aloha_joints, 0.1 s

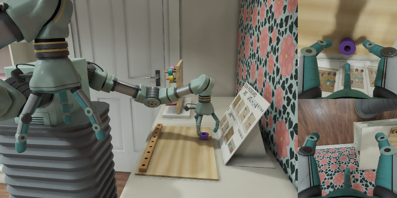R joints 143 77 -105 118 -129 156 104, 305 -411 350, 0 0 -100, 57 82 0, 142, tips 0 -82 147, 71 41 147, -71 41 147. L joints 59 24 -29 63 96 -143 12, 615 309 57, 0 -1 -100, -54 84 -1, 87, tips 0 52 147, 44 -25 147, -45 -26 146. Torso joints 399. Base. Camera 565 -808 530, -19 95 -26, 98 19 -5
[1.022, 0.421, -0.503, 1.098, 1.679, -2.493, 0.205, 0.61, 0.000, 0.052, 0.147, 0.044, -0.025, 0.147, -0.045, -0.026, 0.146, 2.491, 1.352, -1.835, 2.065, -2.244, 2.729, 1.808, 1.00, 0.000, -0.082, 0.147, 0.071, 0.041, 0.147, -0.071, 0.041, 0.147, 0.399, 0.000, 0.000, 0.000]

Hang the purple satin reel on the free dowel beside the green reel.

[1.026, 0.413, -0.509, 1.086, 1.669, -2.494, 0.199, 0.61, 0.000, 0.052, 0.147, 0.045, -0.026, 0.147, -0.045, -0.026, 0.146, 2.492, 1.353, -1.835, 2.065, -2.244, 2.730, 1.808, 1.00, 0.000, -0.082, 0.147, 0.071, 0.041, 0.147, -0.071, 0.041, 0.147, 0.399, 0.000, 0.000, 0.000]
